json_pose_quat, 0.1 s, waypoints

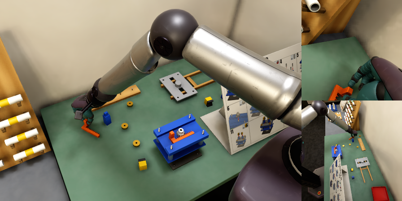R 700 232 32, 0 0 -100, 94 34 0, 7, tips 15 31 123, 16 63 125, 6 43 73, -10 40 65, -21 39 59. Camera 64 433 807, 53 -43 -73, -63 -78 0
{"arm": {"position": [0.700, 0.232, 0.032], "rotation": [0.000, 0.574, 0.819, 0.001], "gripper": 0.007, "thumb": [0.015, 0.031, 0.123], "index": [0.016, 0.063, 0.125], "middle": [0.006, 0.043, 0.073], "ring": [-0.010, 0.040, 0.065], "little": [-0.021, 0.039, 0.059]}}

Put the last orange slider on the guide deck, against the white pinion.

{"arm": {"rotation": [0.000, 0.581, 0.814, 0.001], "gripper": 0.005, "thumb": [0.015, 0.031, 0.124], "index": [0.015, 0.062, 0.125], "middle": [0.006, 0.043, 0.074], "ring": [-0.010, 0.040, 0.066]}}
